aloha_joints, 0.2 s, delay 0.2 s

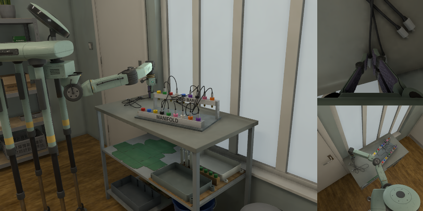R joints -14 98 -90 59 -84 95 -122, 698 453 824, 0 -1 -100, -27 96 -1, 11. Torso joints 574. Base. Camera 689 -1544 1313, 3 96 -27, 100 -4 -4
[-0.243, 1.704, -1.564, 1.036, -1.458, 1.652, -2.132, 0.09, 0.574, 0.000, 0.000, 0.000]

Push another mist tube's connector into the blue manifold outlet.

[-0.133, 1.828, -1.457, 1.169, -1.370, 1.723, -2.009, 0.00, 0.574, 0.000, 0.000, 0.000]
